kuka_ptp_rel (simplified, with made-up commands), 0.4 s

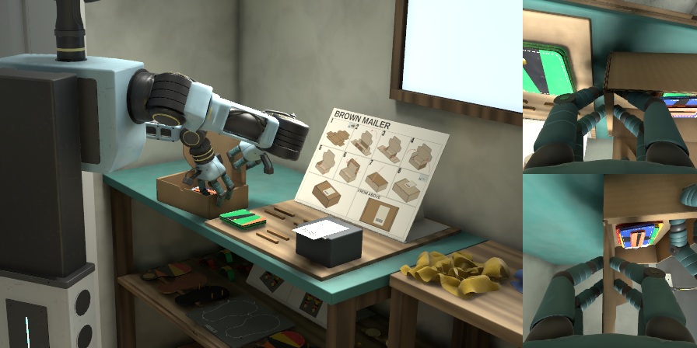R joints 54 54 -65 85 107 -45 -141, 587 -177 977, 37 67 -64, -88 48 0, 2, tips 19 -11 129, 19 6 128, -19 12 129, -19 -9 129. L joints 65 -10 -89 65 49 -68 -34, 478 -171 902, 32 -21 -92, 41 91 -7, 3, tips 18 10 129, 19 -9 129, -19 -9 130, -19 10 130. Torso joints 772. Base. Camera -1336 -968 1561, 90 34 -28, 35 -94 2

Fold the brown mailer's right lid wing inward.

R: PTP_REL {A1 -0.90, A2 1.59, A3 0.21, A4 2.00, A5 0.07, A6 0.59, A7 0.24}
R: GRIP(5.4)
R: SET_thumb({thumb_x -0.1, thumb_y -5.8, thumb_z 1.6})
R: SET_index({index_x 0.0, index_y 8.1, index_z 2.9})
R: SET_middle({middle_x 0.0, middle_y 10.9, middle_z 3.6})
R: SET_ring({ring_x 0.0, ring_y -10.2, ring_z 4.0})
L: PTP_REL {A1 0.00, A2 0.06, A3 0.00, A4 0.11, A5 -0.02, A6 -0.02, A7 0.04}
L: GRIP(0.0)
